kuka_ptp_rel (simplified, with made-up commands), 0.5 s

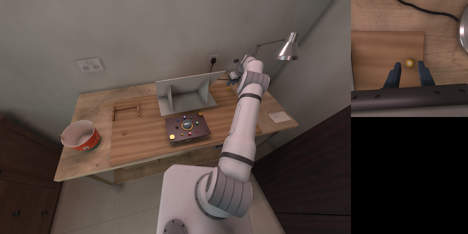R joints 18 69 42 11 59 -47, 823 -207 892, 23 10 -97, 40 -92 0, 33. Torso joints 521. Base. Head 5 54. Camera -3 156 1543, 59 5 -81, 8 -100 0

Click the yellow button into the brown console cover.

PTP_REL {A1 -0.04, A2 1.61, A3 0.92, A4 0.32, A5 -2.51, A6 -0.58}
